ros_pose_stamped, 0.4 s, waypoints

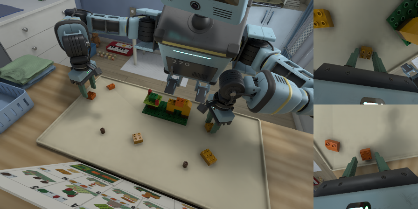R 451 -380 47, 0 0 -100, 100 1 0, 52. L 431 152 29, 0 0 -100, -87 -49 0, 40. Base. Camera 888 47 552, -67 -18 -72, -32 94 6
right_pose: {position: {x: 0.4511, y: -0.3802, z: 0.0465}, orientation: {x: -0.704, y: -0.711, z: 0.002, w: 0.001}}
right_gripper: {position: 0.0519}
left_pose: {position: {x: 0.4312, y: 0.1518, z: 0.0292}, orientation: {x: 0.863, y: -0.505, z: -0.001, w: 0.001}}
left_gripper: {position: 0.0401}
base: {forward: 0.0000, left: 0.0000, turn_left: 0.000}

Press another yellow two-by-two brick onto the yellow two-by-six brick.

right_pose: {position: {x: 0.4510, y: -0.3802, z: 0.0466}, orientation: {x: -0.704, y: -0.711, z: 0.002, w: 0.001}}
left_pose: {position: {x: 0.4318, y: 0.1513, z: 0.0228}, orientation: {x: 0.863, y: -0.505, z: 0.000, w: 0.001}}
left_gripper: {position: 0.0396}
